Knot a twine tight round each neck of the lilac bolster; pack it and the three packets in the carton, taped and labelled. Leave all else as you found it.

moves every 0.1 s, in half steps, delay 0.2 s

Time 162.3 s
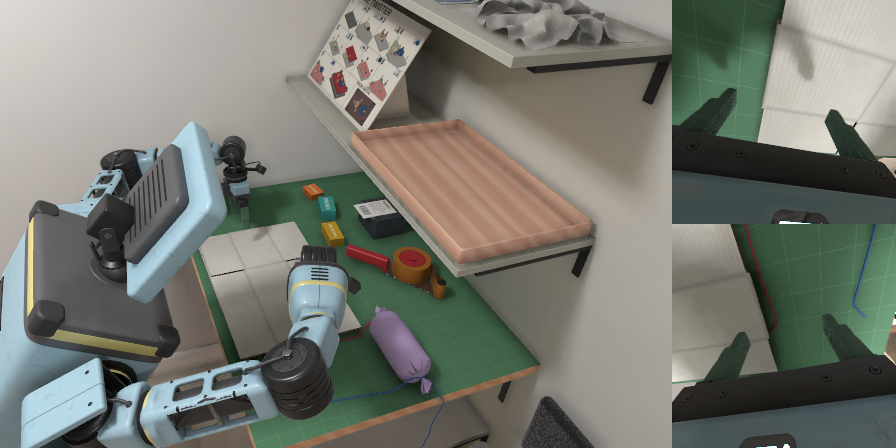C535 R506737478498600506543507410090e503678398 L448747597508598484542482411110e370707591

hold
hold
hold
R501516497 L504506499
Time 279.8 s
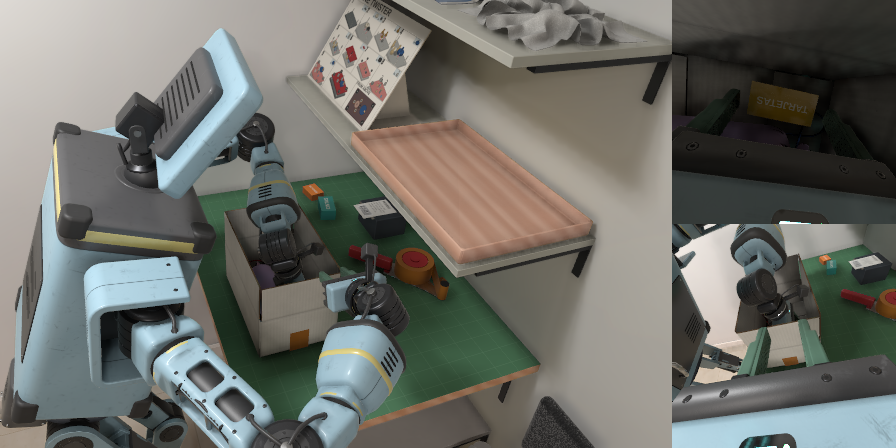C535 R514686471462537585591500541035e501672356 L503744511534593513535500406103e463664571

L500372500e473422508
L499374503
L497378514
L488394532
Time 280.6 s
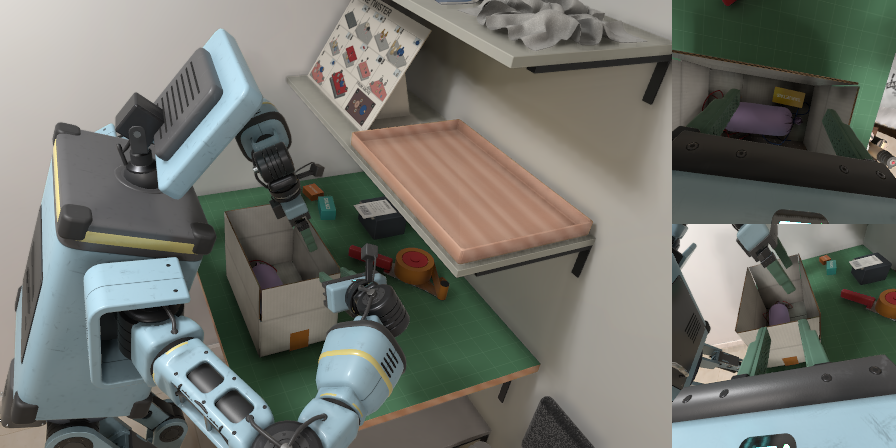C535 R514686471462537585591500541035e501672356 L499698522534593512535500406103e447636581

L456500618e392524576
L456498618
L455500619
L456498618
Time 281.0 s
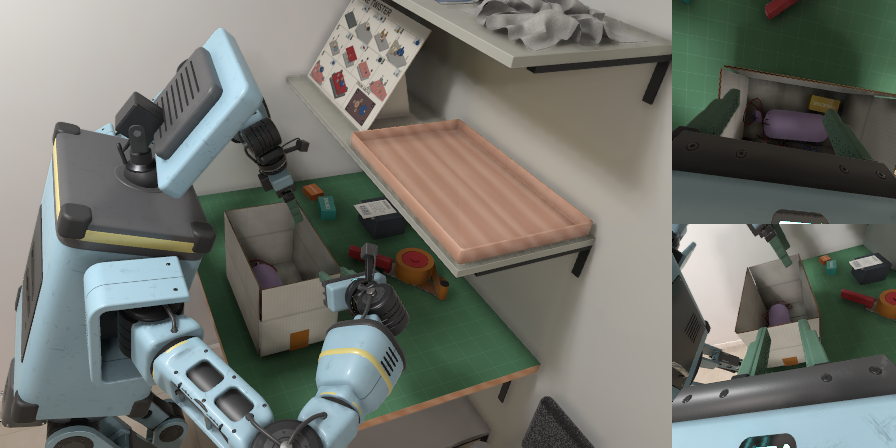C535 R514686471462537585591500541035e501672356 L489698549534593512535500406103e425640600

L459502620
L465510619e399540520
L480530618e419540513
L493548614e439540508
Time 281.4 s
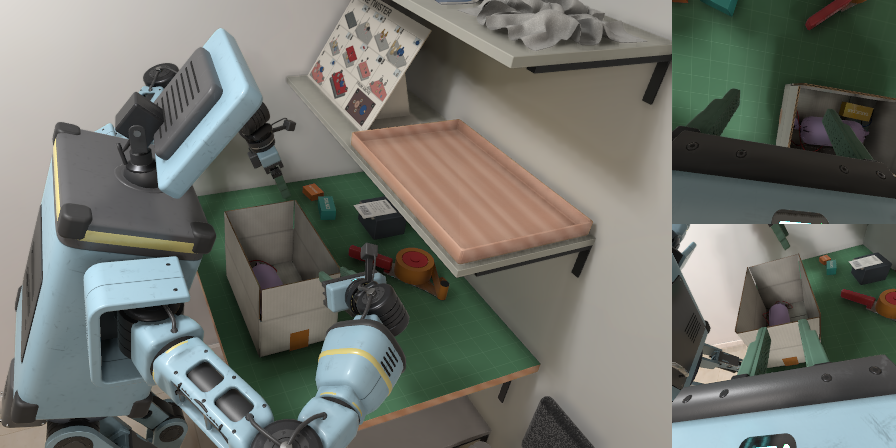C535 R514686471462537585591500541035e501672356 L479698575533594512535500406103e400651610

L504562609
L511572605
L524574600502502499500
L535576596501506497500
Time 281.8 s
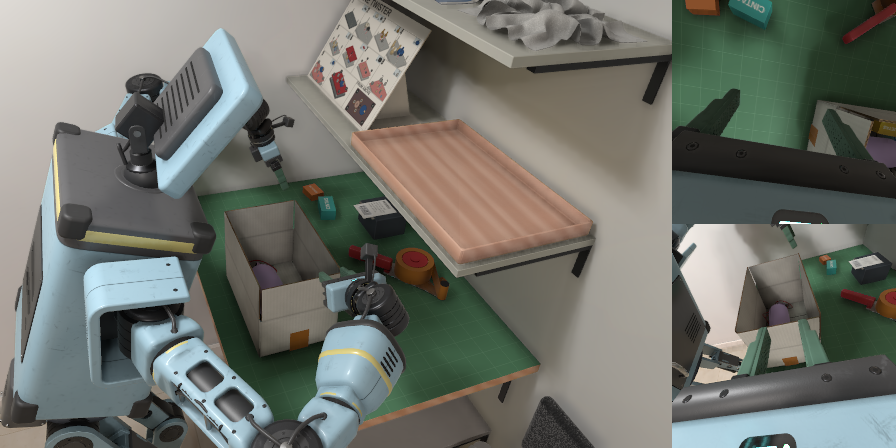C535 R514686471462537585591501541035e501672356 L478709600533594512535500406103e386659612

L553576585499512498500
L566576576500516500500
L576572566502518499500e584512497
L575566558502518499500e588514491
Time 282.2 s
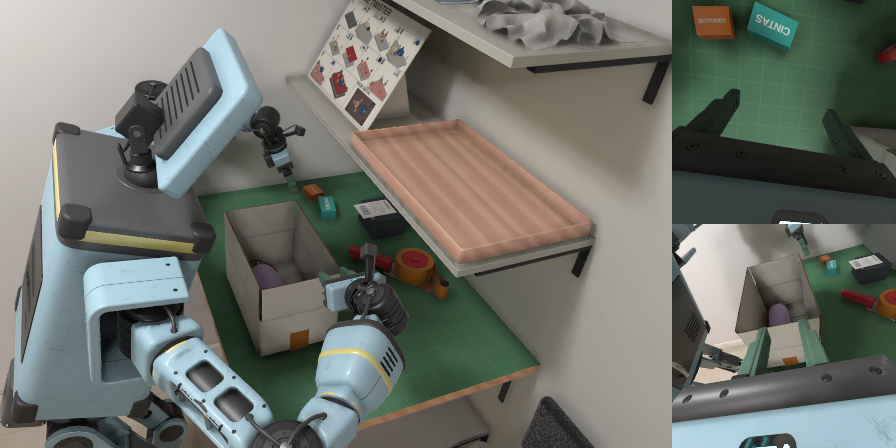C535 R514686471462537585591500541035e501672356 L486726620534594509529499404103e389664613

L560548542501514497500
L539530524501508497500
L521514509
hold
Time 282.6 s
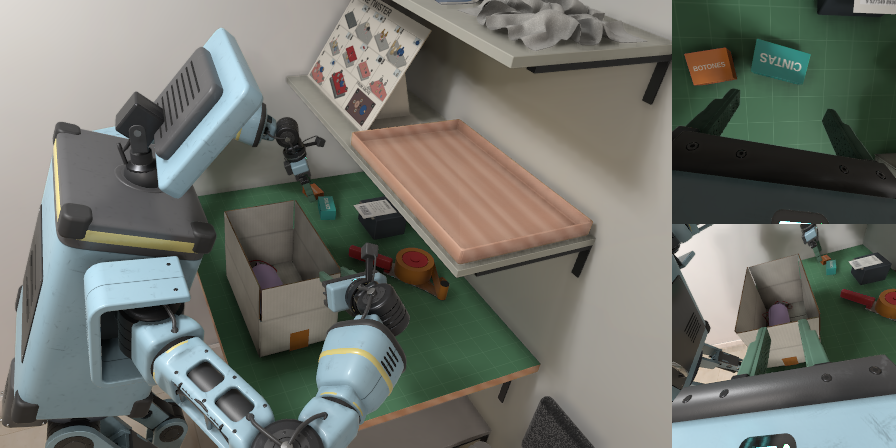C535 R514686471462537585591500541035e501672356 L500739632535594506518500402103e406667611

hold
L501500497500500500500
L502502499500500500503
L512512504
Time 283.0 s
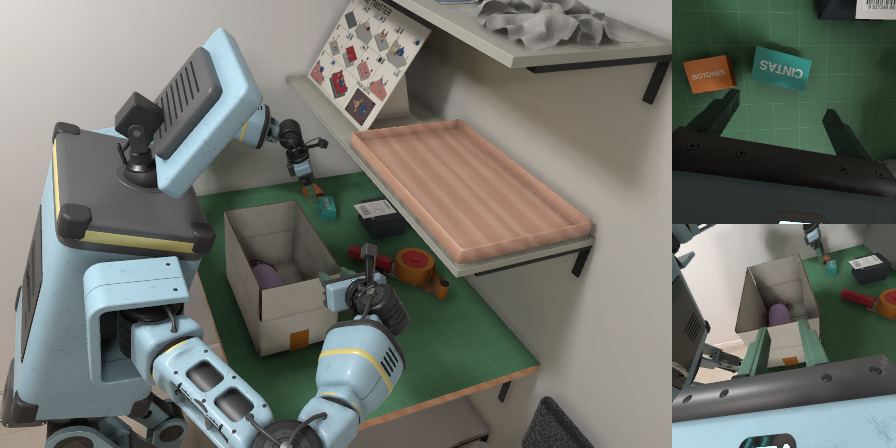C535 R514686471462537585591500541035e501672356 L501740632535593506517500401103e409668611

L523524511
L539544518
L550560524
L541564519500502500500
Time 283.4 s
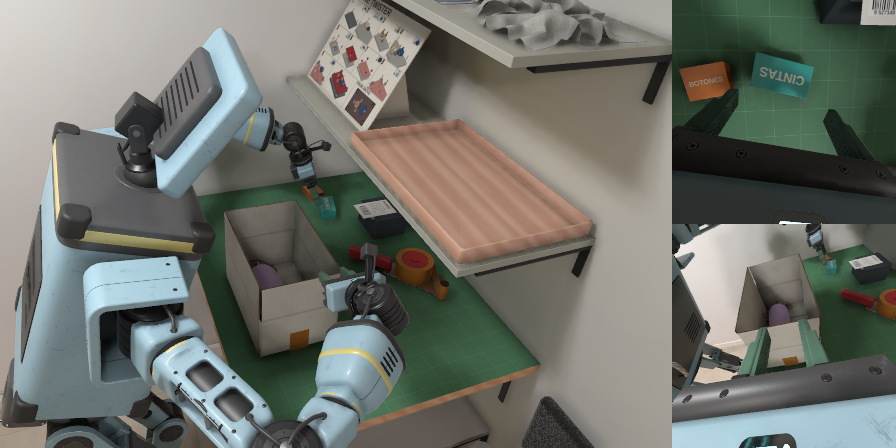C535 R514686471462537585591500541035e501672356 L505743634535593506517500401106e413670610

L523556511
L508540505
L503526503
L503512501
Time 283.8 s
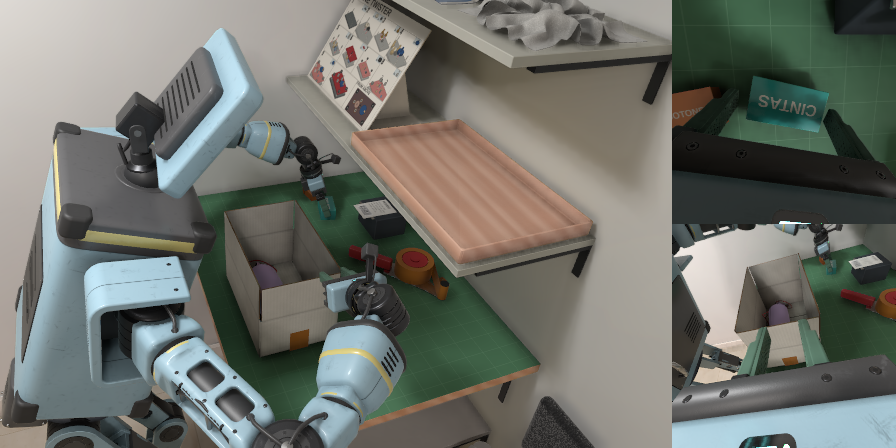C535 R514686471462537585591501541035e501672356 L512756637535594505516499401106e425679605

hold
hold
L500500500500500500497
hold
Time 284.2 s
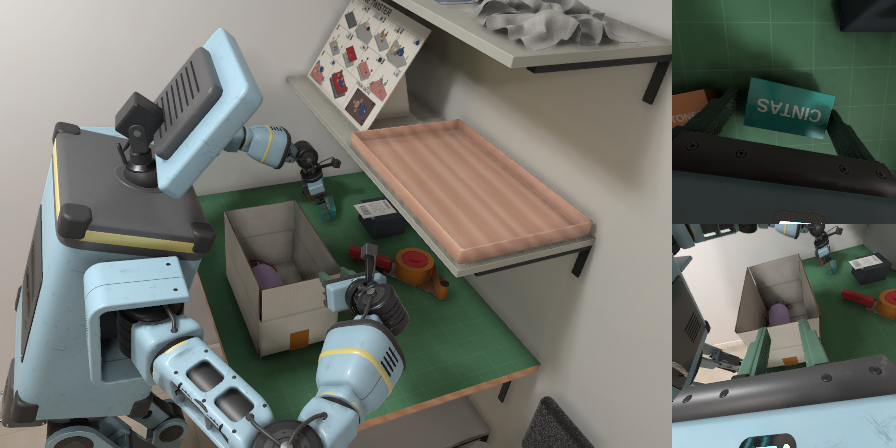C535 R514686471462537585591500541035e501672356 L512759637535593505516500401106e427681604

L500500500500500500497
hold
L500500500500498500497
hold
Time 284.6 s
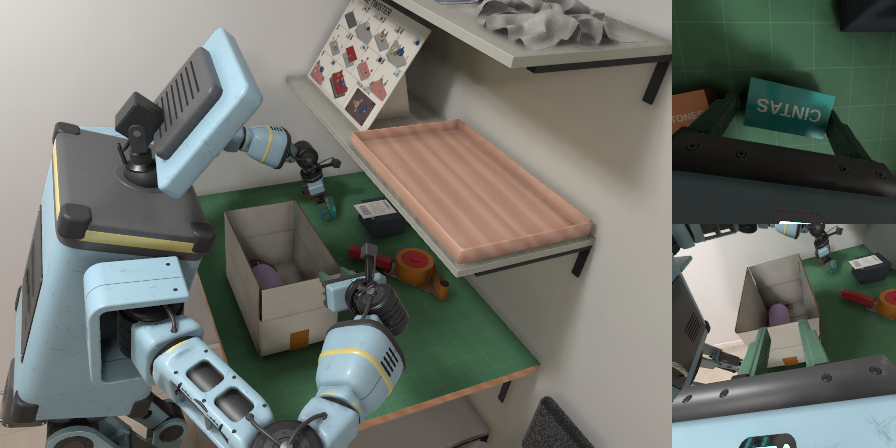C535 R514686471462537585591500541035e501672356 L512759637535593506516500401100e427681604

L500500500500500500497
hold
L500500500500500500497
hold
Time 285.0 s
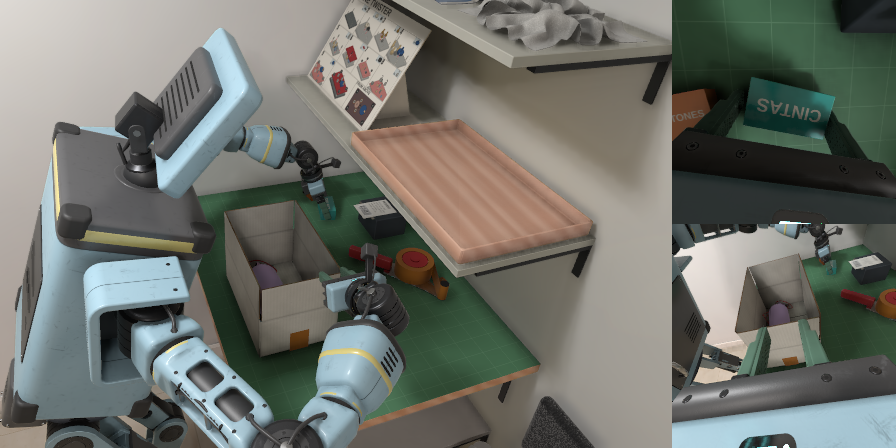C535 R514686471462537585591500541035e501672356 L512759637535593506517500401094e427681604

L500500500500500500497
hold
L498500501500500500497
hold
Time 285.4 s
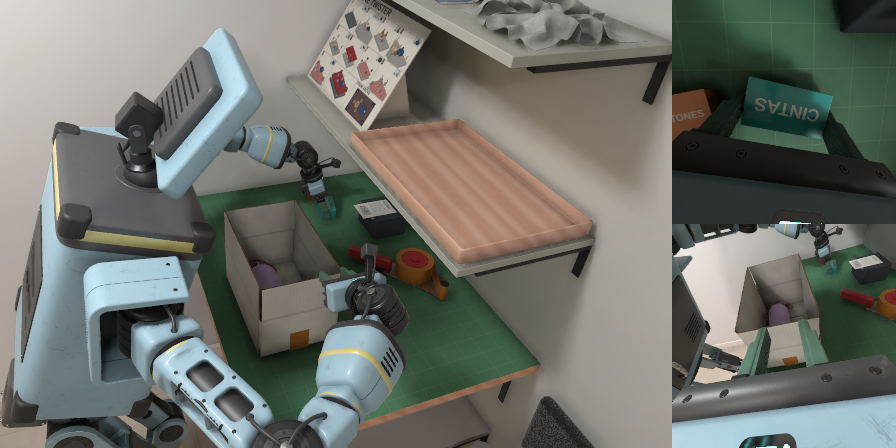C535 R514686471462537585591500541035e501672356 L512759637535593506517500401088e427681604

L500500500500500500497
hold
hold
hold
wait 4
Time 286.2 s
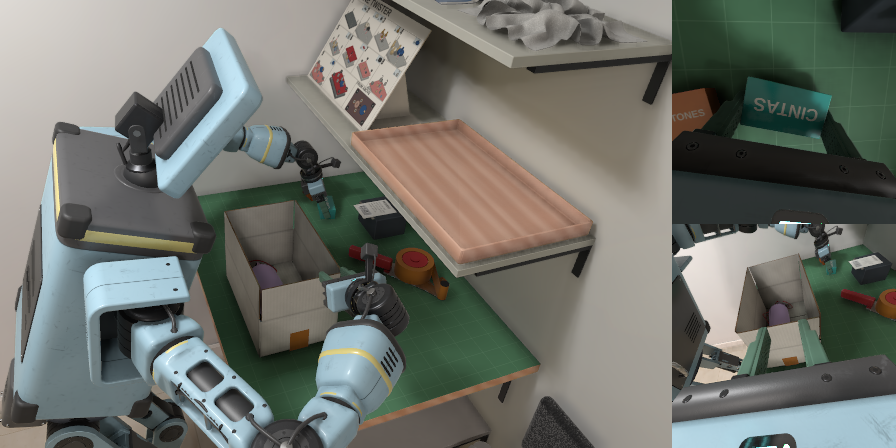C535 R514686471462537585591500541035e501672356 L512759637535593506517500401084e427681604

L499484498
L496462495
L488428490
L479406482500498500500
L460408468500494500500e435436526
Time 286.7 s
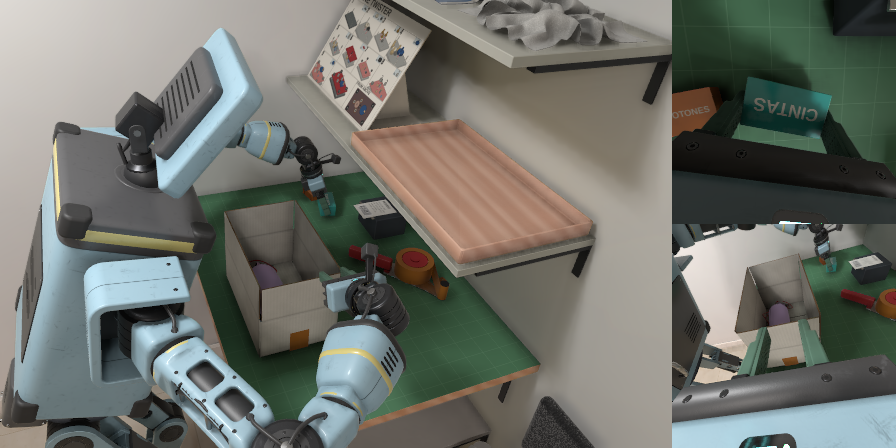C535 R514686471462537585591500541035e501672356 L512753636535593506517500401084e425679605

L442422453500490500500
L428430444498486501500
L421434437498484501500
L422432433498486501500
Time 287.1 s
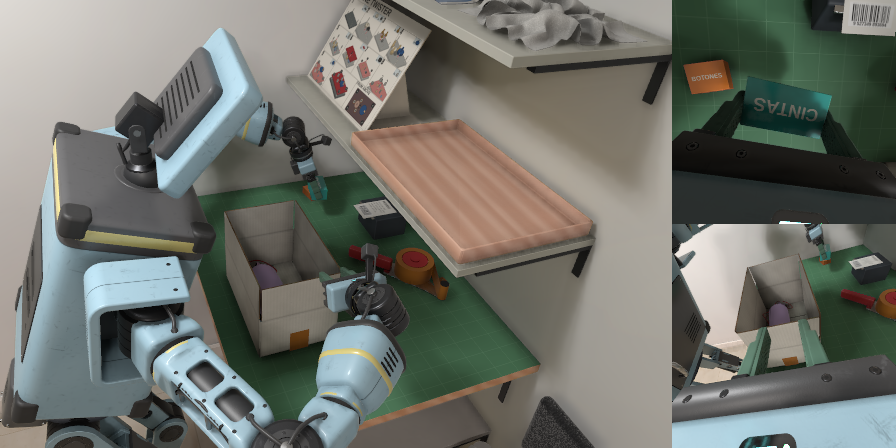C535 R514686471462537585591501541035e501672356 L502734629535593508522500403084e411666610

L427430429499486503500
L439430420499490503500
L453430413500494500500
L466426408500496500500
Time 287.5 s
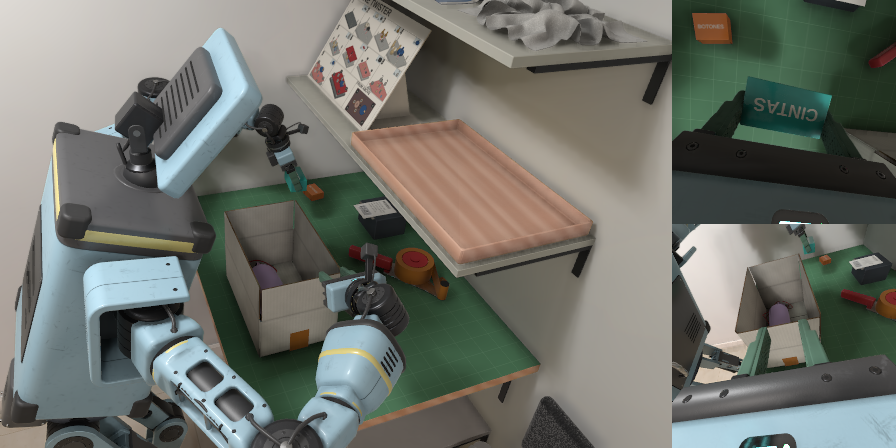C535 R514686471462537585591500541035e501672356 L486719614534593512533500406084e392661613

Re499500498 L475426405e502470495
L484432399e519462495
L491440395e536460493
L508456388e560456490
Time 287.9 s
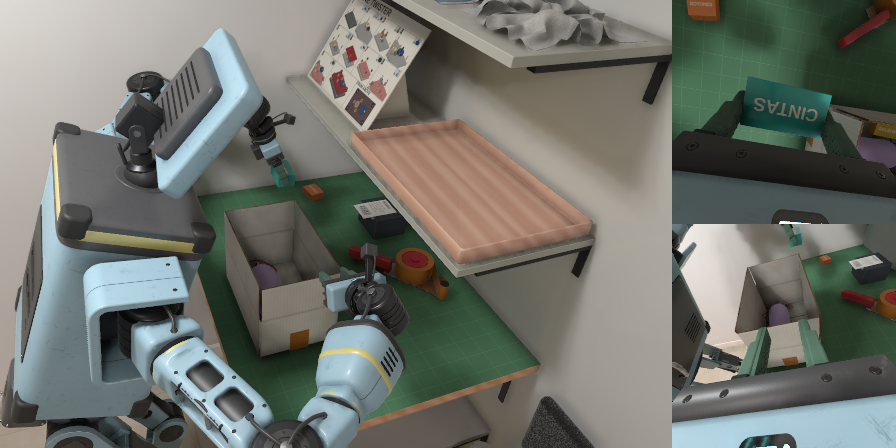C535 R514686471462537585591500541035e501672356 L479703593534593513535500406084e387657612

L525476384e586452483
L535494382e601450473
L540502383e606454465
L542502384e610456453
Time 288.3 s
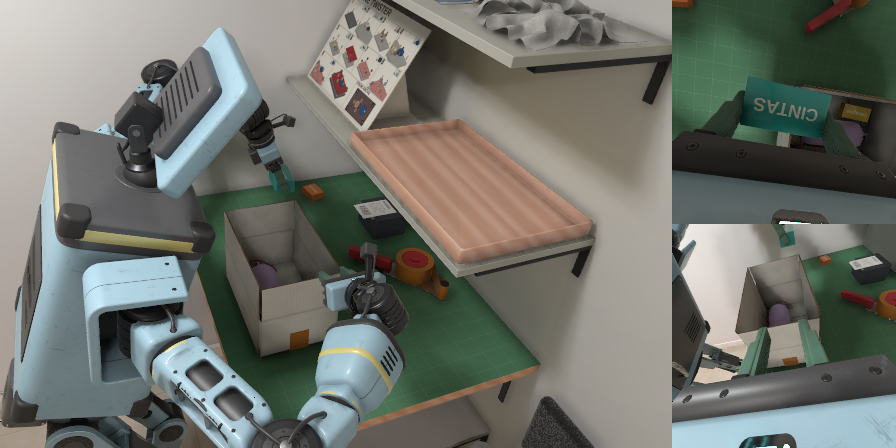C535 R514686471462537585591500541035e501672356 L482695569534593513535500406084e399648610

L543504386498500501500e611462442
L536532406e596484448
L524568433
L513598465
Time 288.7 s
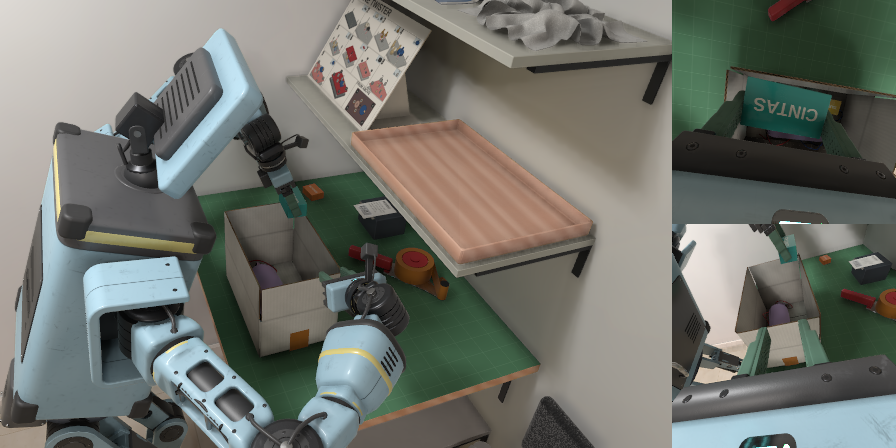C535 R514686471462537585591501541035e501672356 L491696544533593513535500406084e423638600

L503616490
L498622501e529562502
L498622501e527560498
L499620498e528568496
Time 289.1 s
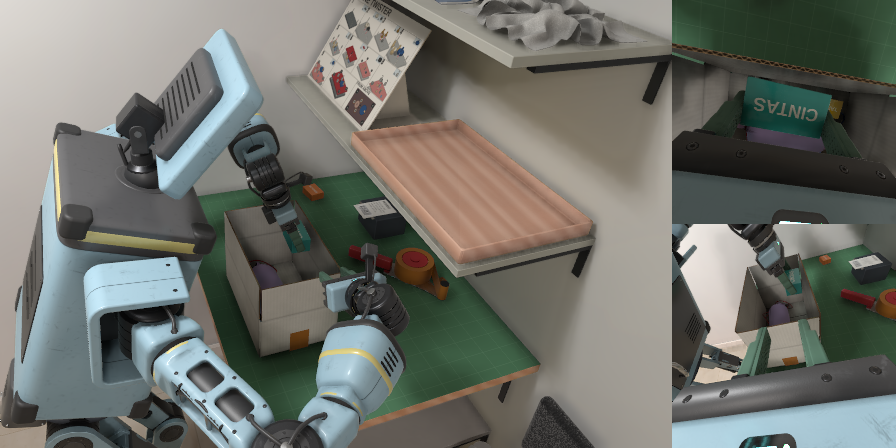C535 R514686471462537585591500541035e501672356 L493719537533593513536500407084e437646595

L500618500e524576495
L500594500e518560496
L500560500e511536494
L498546501e509526495
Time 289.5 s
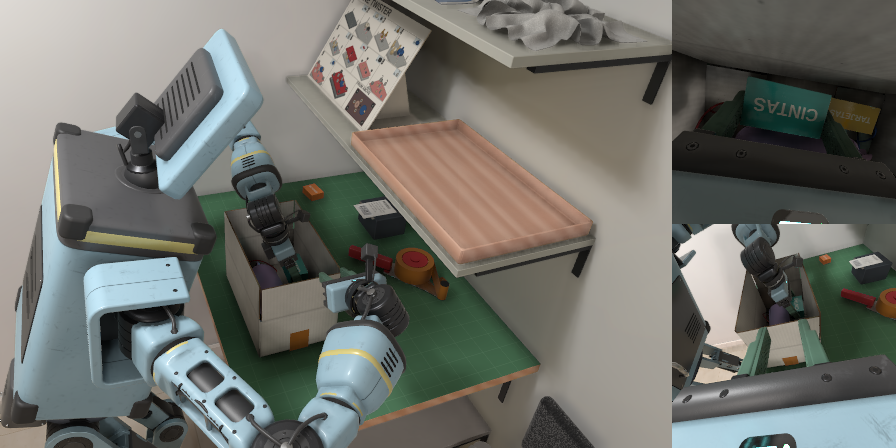C535 R514686471462537585591500541035e501672356 L493745537533593513535500406084e443661594

L500538500e507524495
L500530500
L500518500498500501515
L500510500
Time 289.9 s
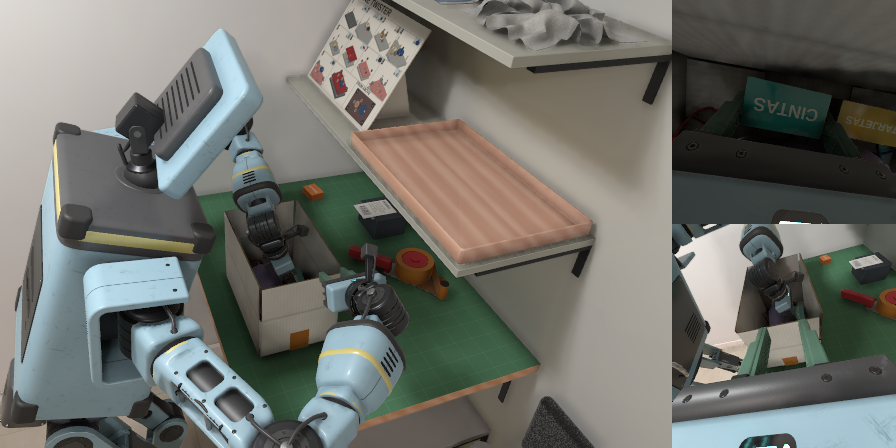C535 R514686471462537585591500541035e501672356 L493755537534593513535500406084e445668593

hold
hold
hold
hold
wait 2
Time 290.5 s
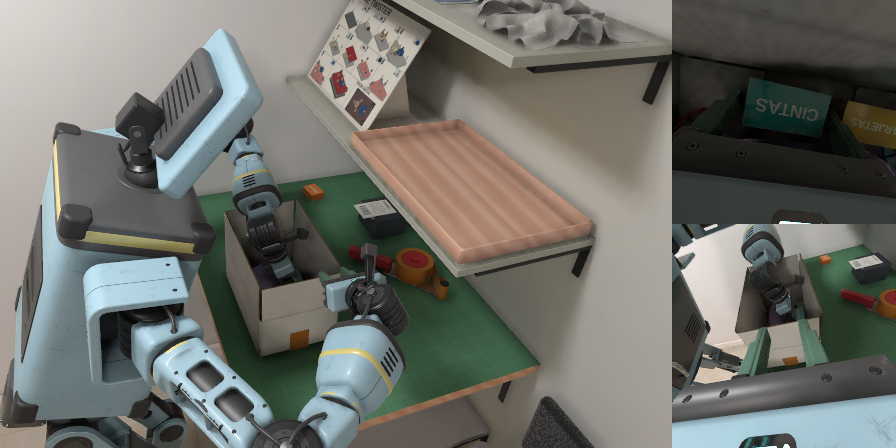C535 R514686471462537585591500541035e501672356 L493757537534593512535500406099e445670593

L501482502
L501458502
L500424500e488448507
L499396498e483430506
L500380500e475424507
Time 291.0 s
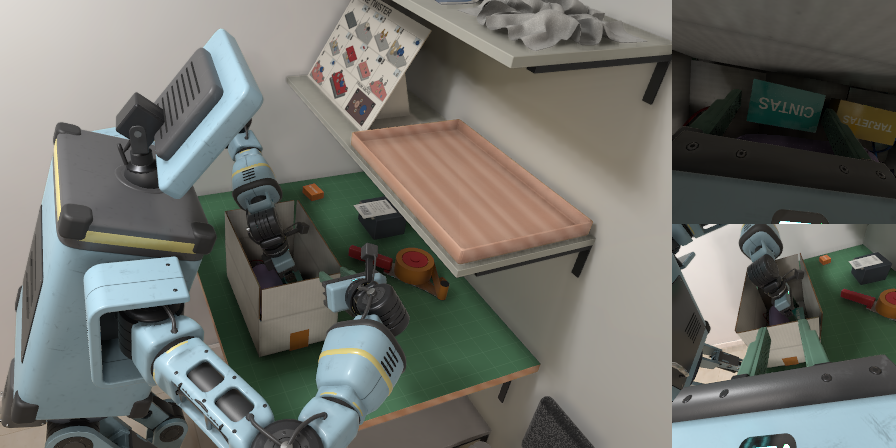C535 R514686471462537585591500541035e501672356 L493750537534593512535499406099e444667594

L500376500e474428503
L500372500e470426500
Re500498500 L499376503503500501500e468432499
L497378514e461442504
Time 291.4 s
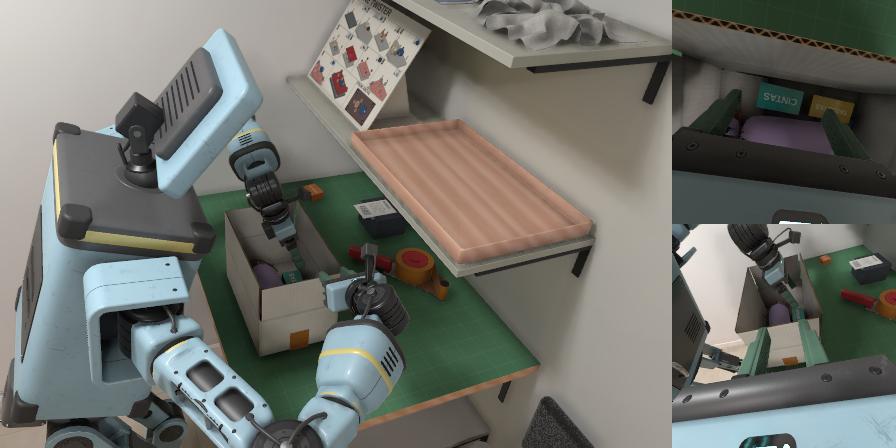C535 R514686471462537585591501541035e501672356 L493724537534593512535499406099e439651595

L488396532e446458516
L475434571e417488541
L462476606e396520558
L457494620e383536558
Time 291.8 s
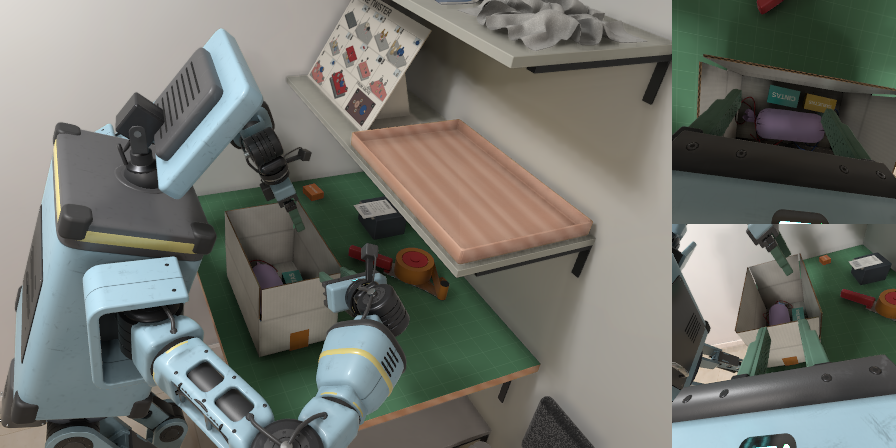C535 R514686471462537585591501541035e501671356 L491699542534593513535500406099e430639597

L455500621500500500500e383546547
L459504620e389548535
L465506619e394544524
L475526618
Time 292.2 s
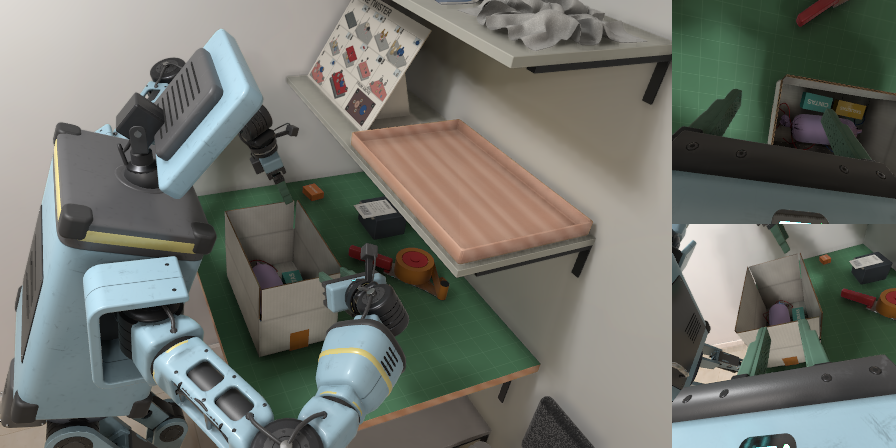C535 R514686471462537585591501541035e501672356 L482698568533593512535500406099e405646608

L486542618
L496554615
L500560611
L504564609
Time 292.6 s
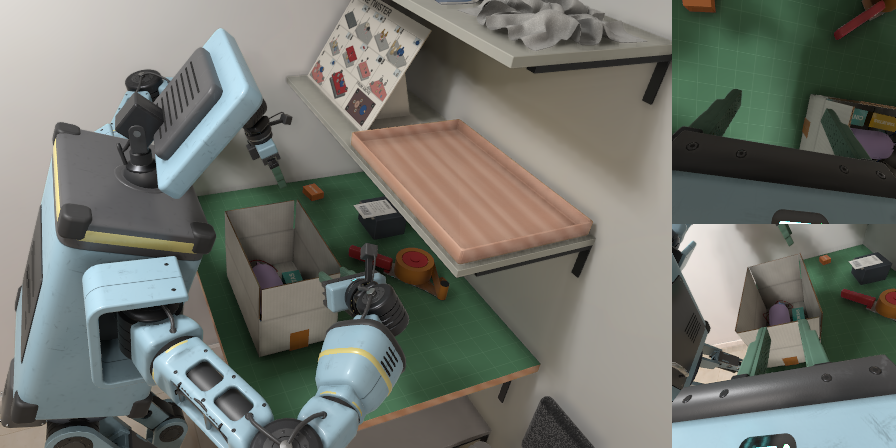C535 R514686471462537585591500541035e501671356 L477704595533594512535500406099e386656612

L509564610502496499483
L515564610501492497500e516508503
L523562609499490498500
L533560607500486500500
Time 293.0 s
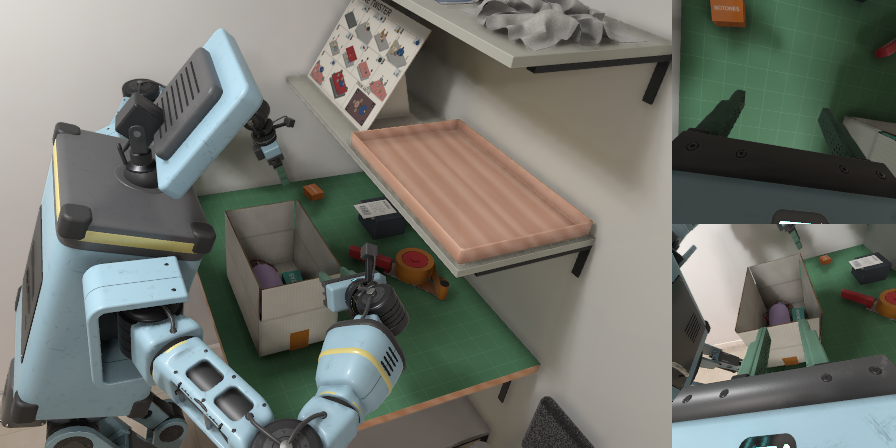C535 R514686471462537585591500541035e501671356 L477719619533594513537500407084e382663612

L539560605502482499500
L542558602502482499500
L539554594502484499500
L532540569502488499500
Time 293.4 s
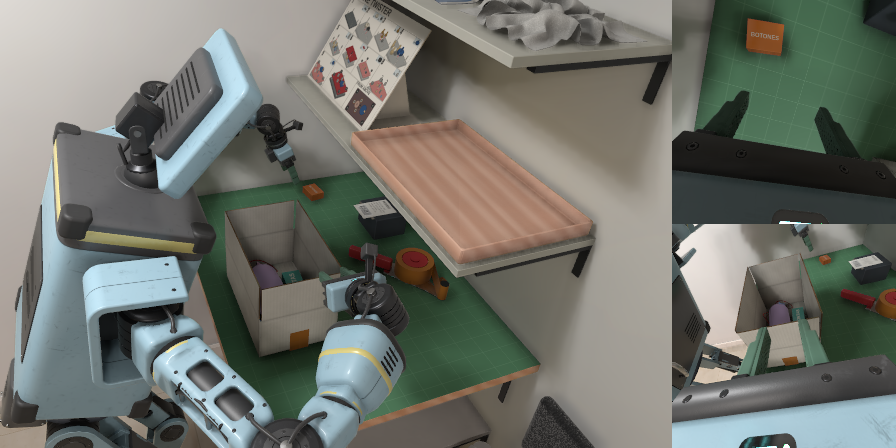C535 R514686471462537585591500541035e501671356 L484732643531594516547500412082e392664613

L522524541501492497500
L513510519
L506502504500498500500
hold
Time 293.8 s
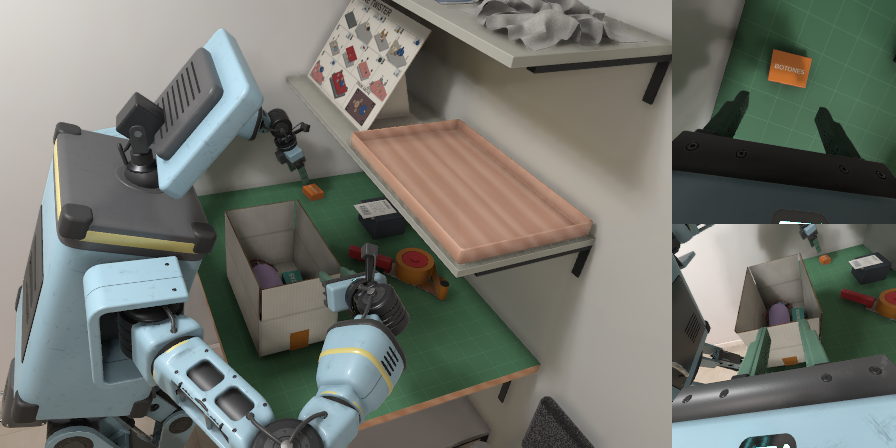C535 R514686471462537585591500541035e501671356 L489740656530593519553500415082e405668612

hold
hold
L500500500 B505503500
B510506500
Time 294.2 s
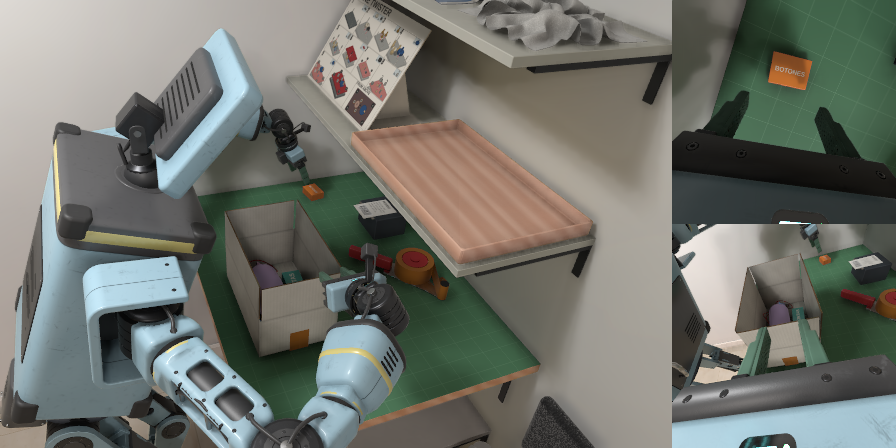C535 R514686471462537585591500541035e501671356 L489740656530593519554500416082e406668612

B510506500
hold
hold
hold
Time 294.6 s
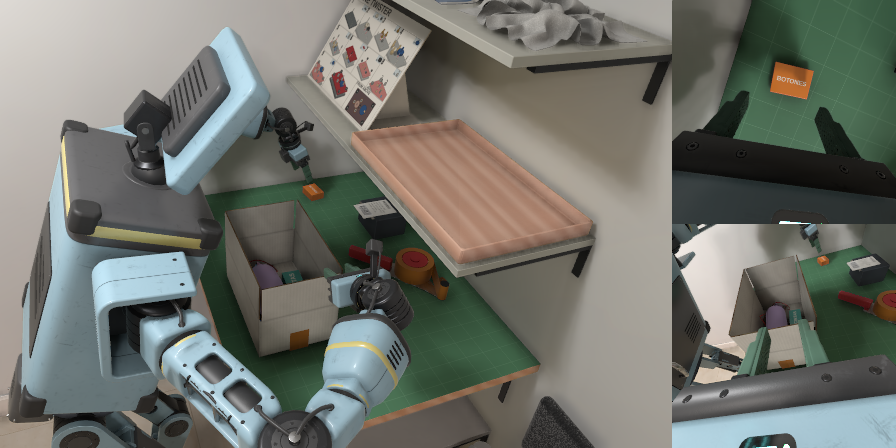C535 R517686475462537585591501541035e503671359 L492740660530594519554500416082e408668614

hold
hold
hold
hold
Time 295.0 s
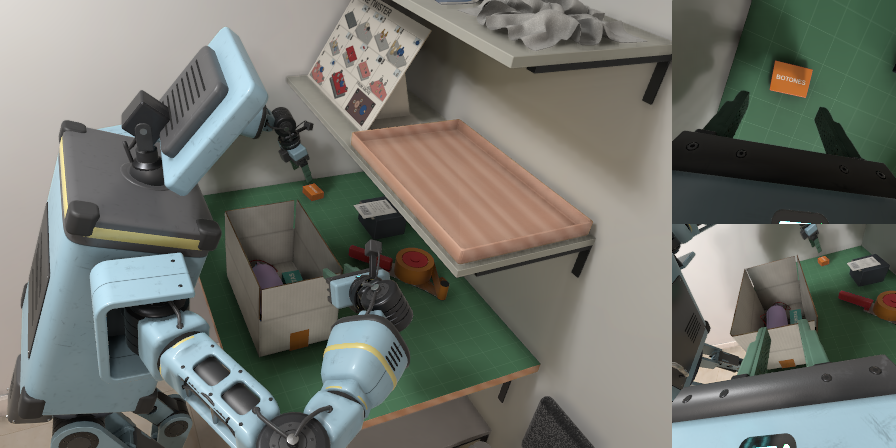C535 R516686474462537585591500541035e503671359 L491740659530593519554500416082e408668615

hold
L507512502
L517526506
L529546510
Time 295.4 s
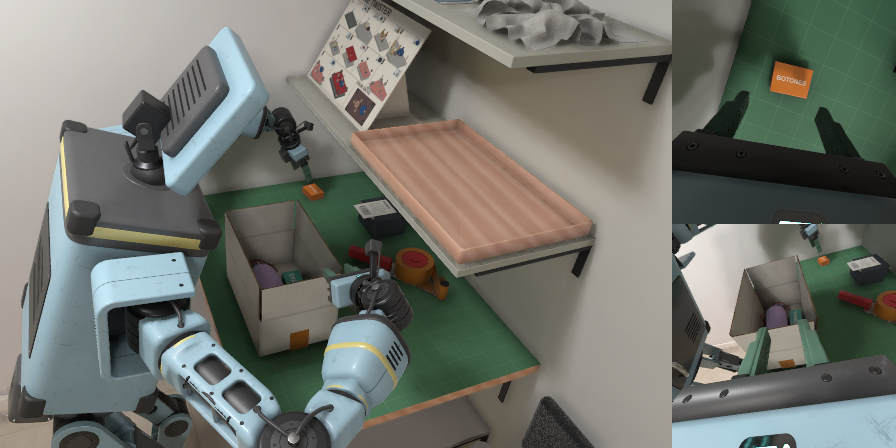C535 R516686474462537585591500541035e503671359 L491740659530593519554500416082e408668615

L535560513
L527564509
L517554506
L508538504
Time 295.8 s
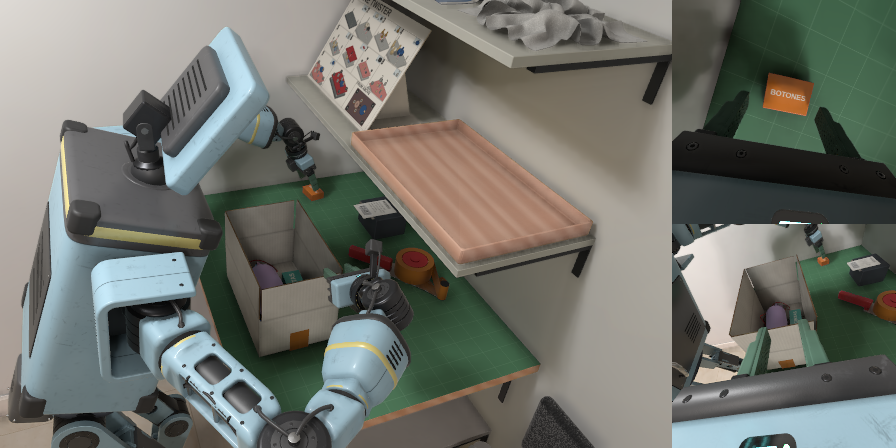C535 R516686474462537585591501541035e503671359 L498751661530594519554500416082e418674612

L504524500
L501510502
L503502501
hold
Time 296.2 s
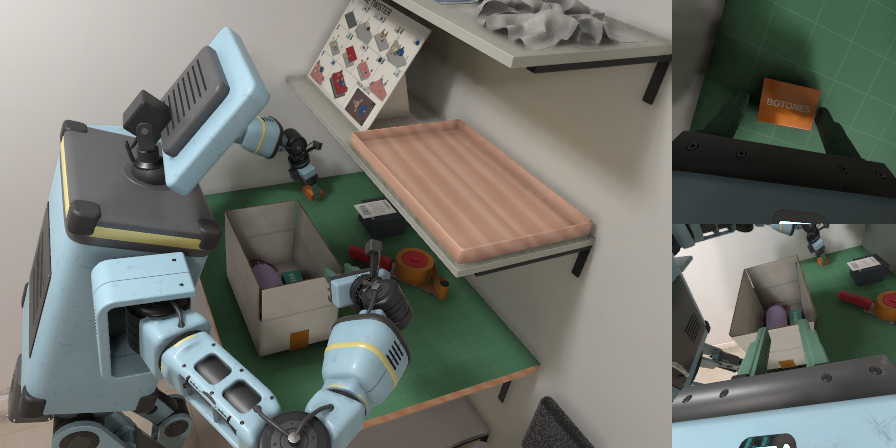C535 R516686474462537585591500541035e503671359 L499758662530594519554500416082e423680609

L500500500500500500497
hold
hold
L500500500502500499497
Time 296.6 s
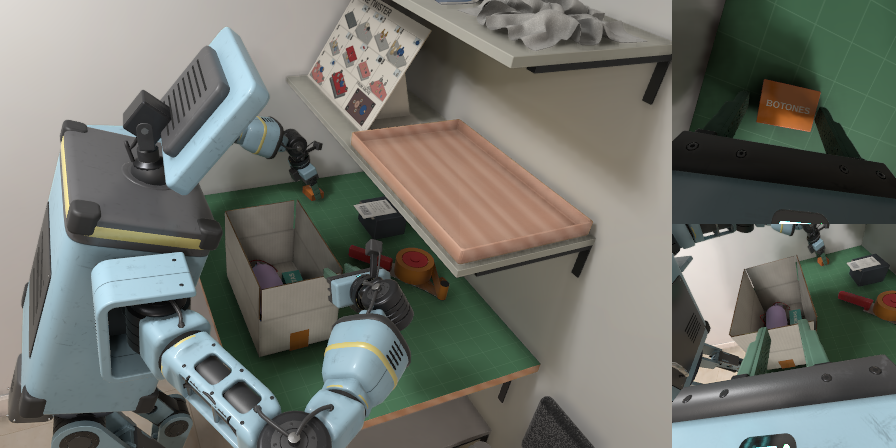C535 R516686474462537585591500541035e503671359 L499758662530593519554500416079e424681609

hold
L500500500500500500497
hold
L500500500500500500497
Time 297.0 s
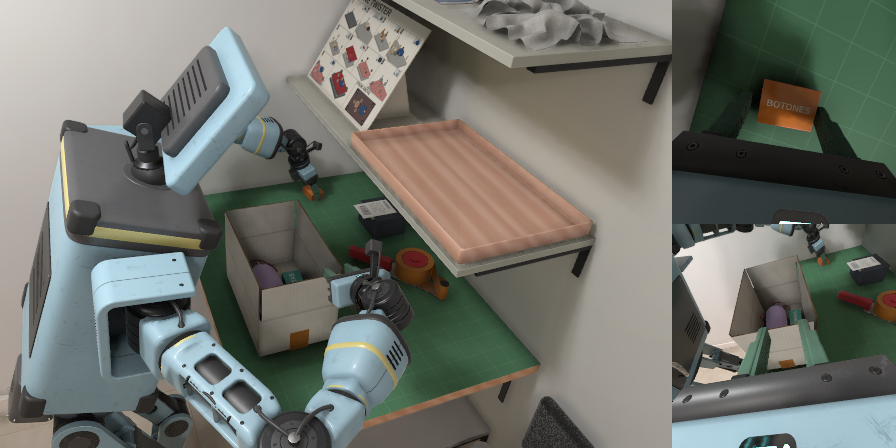C535 R516686474462537585591500541035e503671359 L499758662530593520554500416073e423680609

L500500500
L500500500500500500497
hold
L500500500500500500497
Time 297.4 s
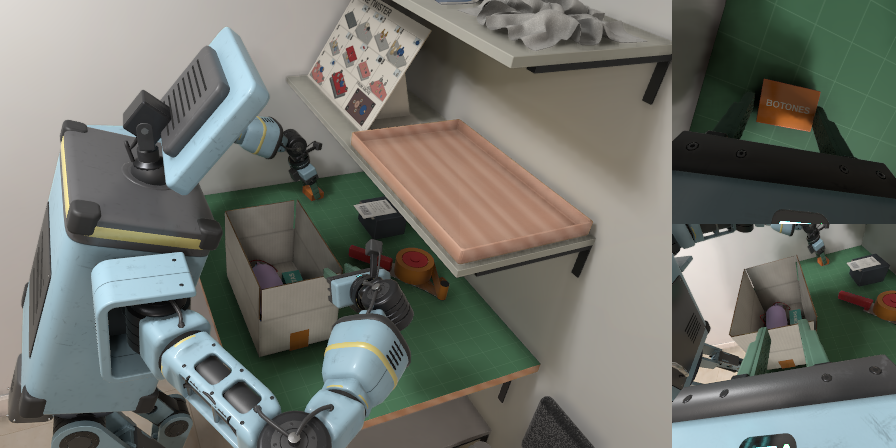C535 R516686474462537585591500541035e503671359 L499758662530593520554500416067e423681609

hold
L500500500500500500497
hold
hold
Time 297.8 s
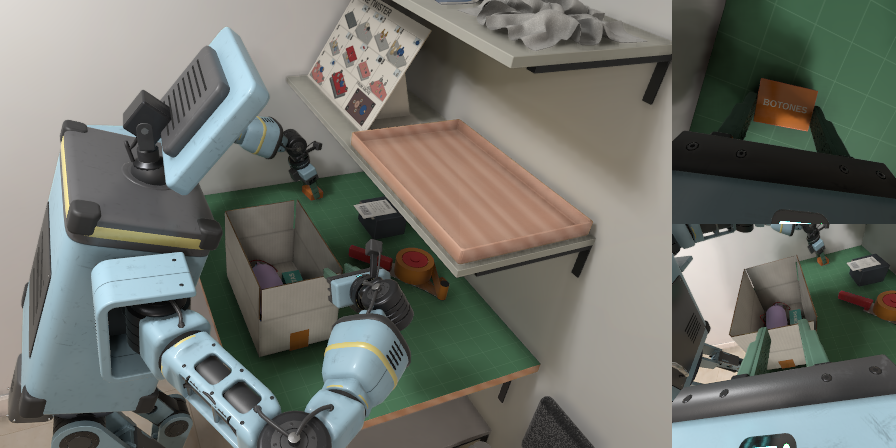C535 R516686474462537585591500541035e503671359 L499758662530593520554500416063e423681609

L500500500500500500497
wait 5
L499482496
L495460493
L491426486
L483406477500502500500
